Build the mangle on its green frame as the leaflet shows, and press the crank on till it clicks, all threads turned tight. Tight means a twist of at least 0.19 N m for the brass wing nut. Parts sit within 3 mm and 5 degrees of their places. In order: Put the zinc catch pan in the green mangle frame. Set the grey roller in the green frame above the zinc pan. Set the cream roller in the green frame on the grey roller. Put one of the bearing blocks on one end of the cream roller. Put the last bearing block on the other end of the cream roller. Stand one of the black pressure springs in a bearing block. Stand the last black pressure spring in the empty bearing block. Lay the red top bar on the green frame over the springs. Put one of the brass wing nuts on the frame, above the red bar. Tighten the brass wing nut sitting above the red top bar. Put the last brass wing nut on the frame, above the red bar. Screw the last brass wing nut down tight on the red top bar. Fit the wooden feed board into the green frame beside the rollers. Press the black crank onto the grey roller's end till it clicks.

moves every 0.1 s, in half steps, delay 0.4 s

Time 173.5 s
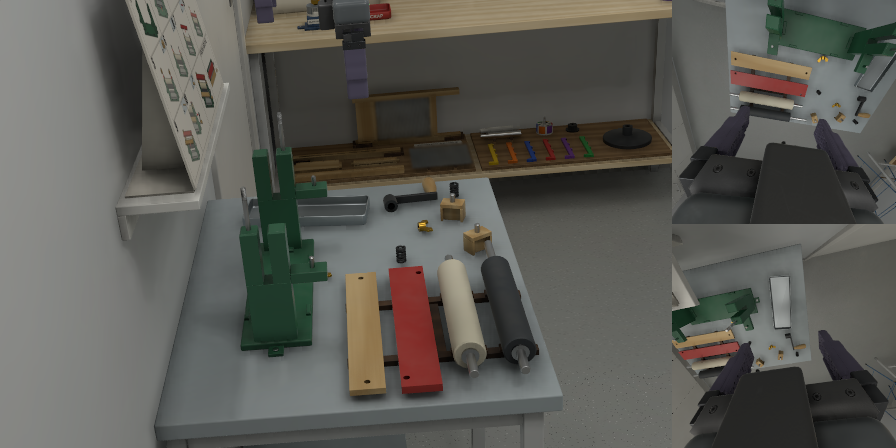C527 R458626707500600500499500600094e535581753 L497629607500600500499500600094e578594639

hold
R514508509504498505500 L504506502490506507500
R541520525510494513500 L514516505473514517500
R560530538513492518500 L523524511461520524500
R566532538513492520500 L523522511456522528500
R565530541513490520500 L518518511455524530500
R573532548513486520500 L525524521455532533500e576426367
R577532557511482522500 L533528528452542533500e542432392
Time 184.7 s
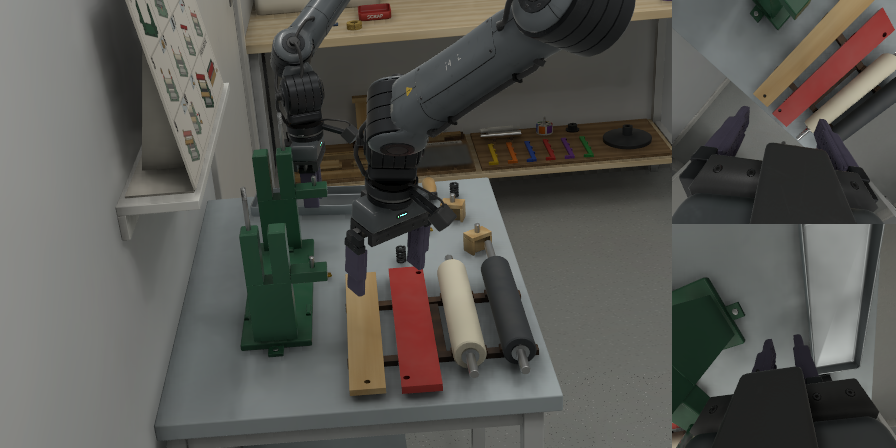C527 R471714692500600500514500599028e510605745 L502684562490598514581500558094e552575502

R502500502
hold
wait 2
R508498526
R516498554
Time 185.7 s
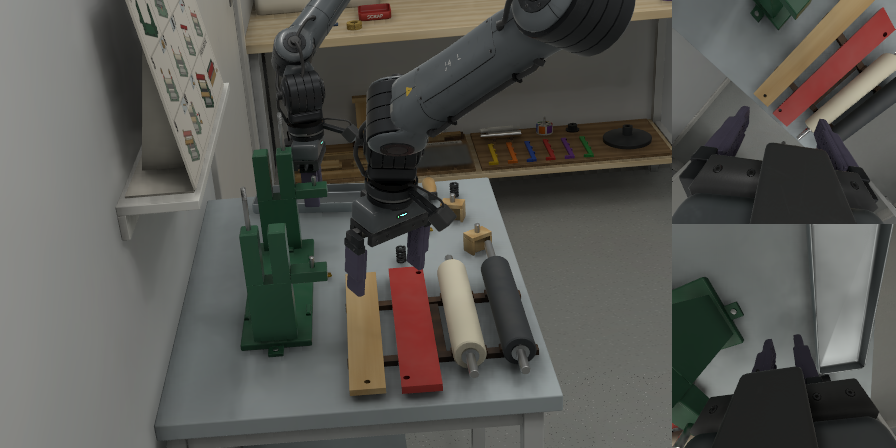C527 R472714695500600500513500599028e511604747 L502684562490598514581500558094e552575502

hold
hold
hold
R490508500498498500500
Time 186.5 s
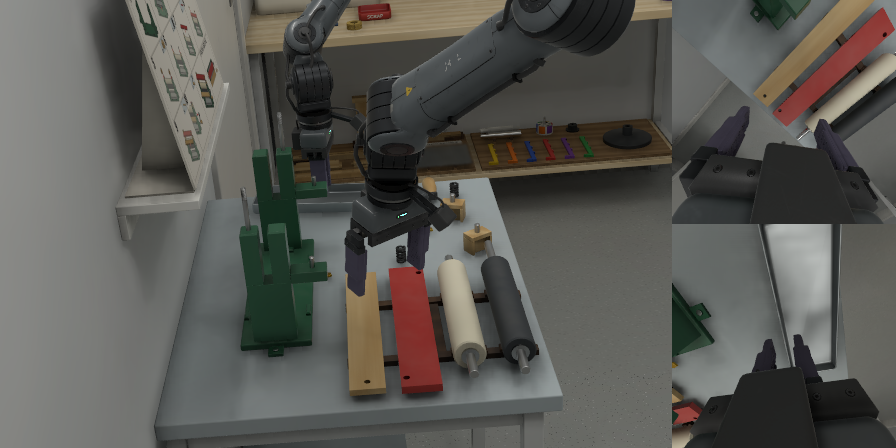C527 R475714706500600500513500599028e515600754 L502684562490598514581500558094e552575502

R500536500
R500522500
hold
hold
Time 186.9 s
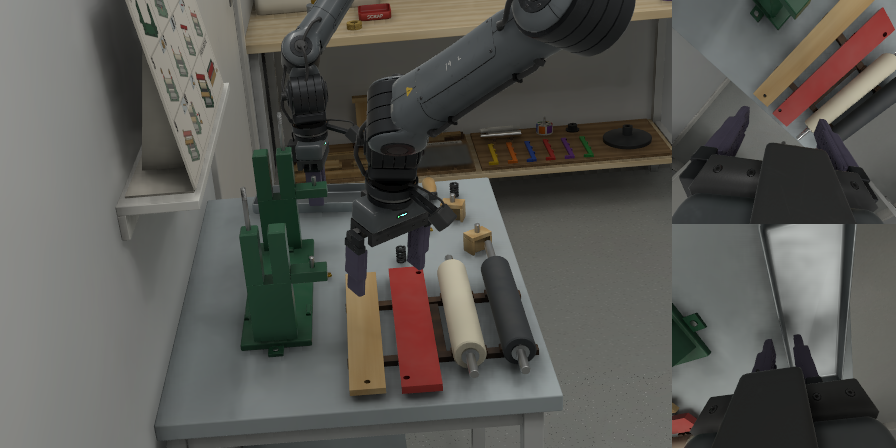C527 R472721706500600499513501599028e513602751 L502684562490598514581500558094e552575502

R500500500502500500472
R500500500
hold
hold
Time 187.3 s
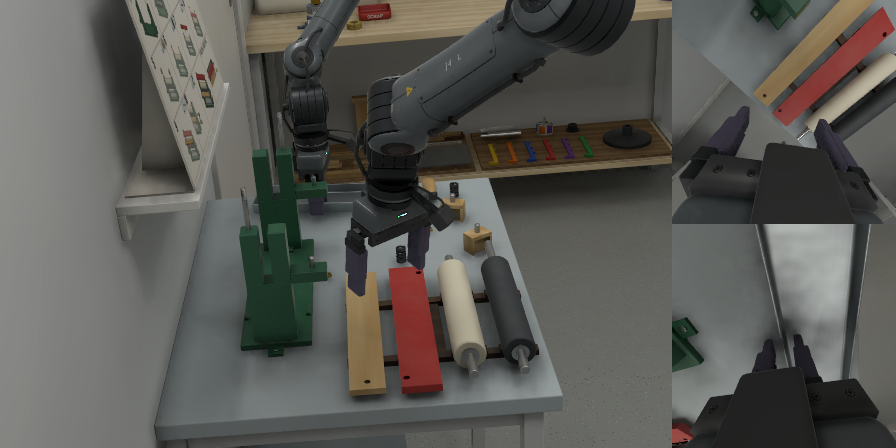C527 R472725706500600499512501599028e513604748 L502684562490598514581500558094e553575502

hold
hold
hold
hold
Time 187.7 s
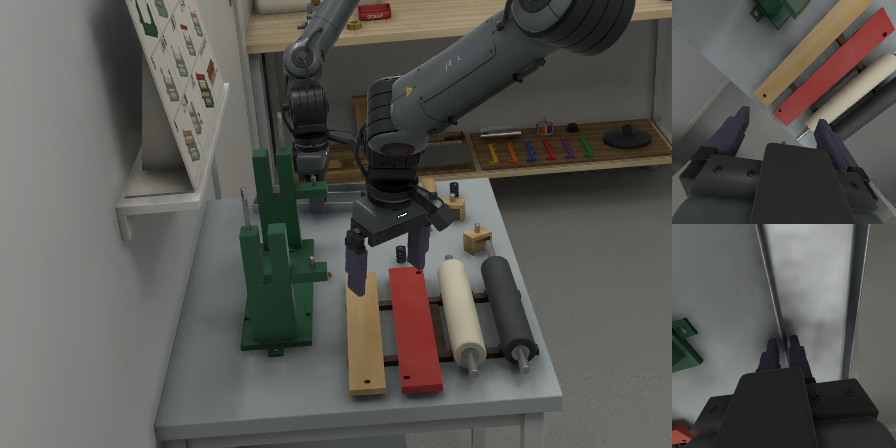C527 R472725706500600500512500599018e513604747 L502684562490598514581500558094e552575502

R500474500
R502450498e502478532
R510452494500496500500
R520464484500490500500
R538478470500482500500
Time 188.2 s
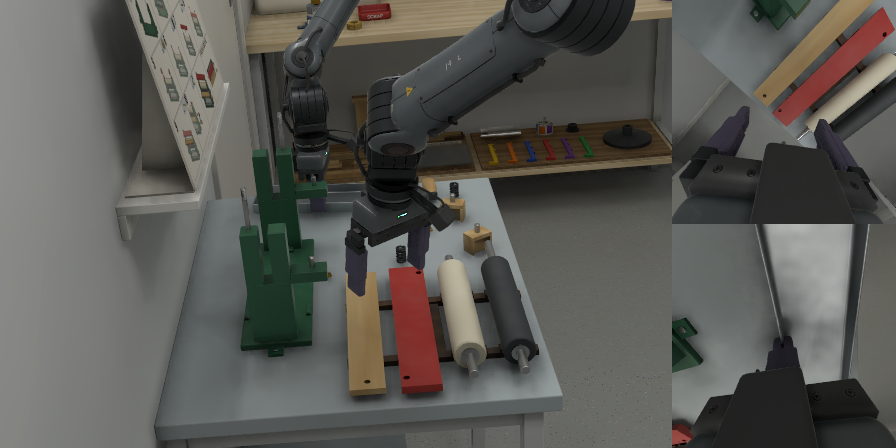C527 R472724706500600500512500599002e513604747 L502684562490598514581500558094e552575502

R556488458500474500500
R574490446500464500500
R588490434500458500500
R592490428500456500500e508510488
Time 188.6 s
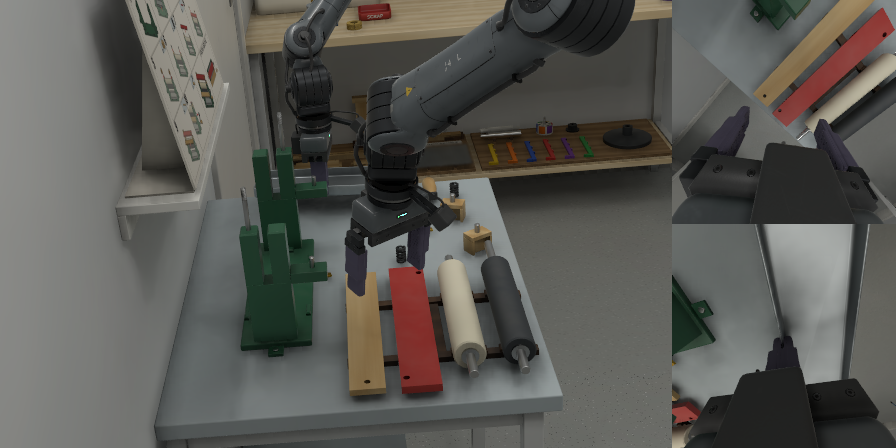C527 R476715704500600500507500600002e514600753 L502684562490598514581500558094e552575502

R590490426500456500500e502514482
R574490430500458500500e498518476
R558492432500460498500
R532494432500460500500
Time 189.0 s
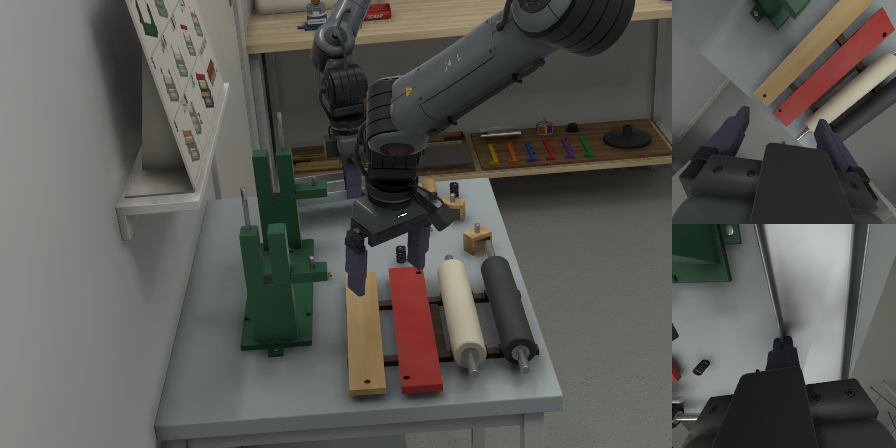C527 R493713691500600500479500598002e517601754 L502684562490598514581500558094e552575502

R510496430500460500500
R486498432500462500500
R466498434500462500500
R446496424500456500500e448518422
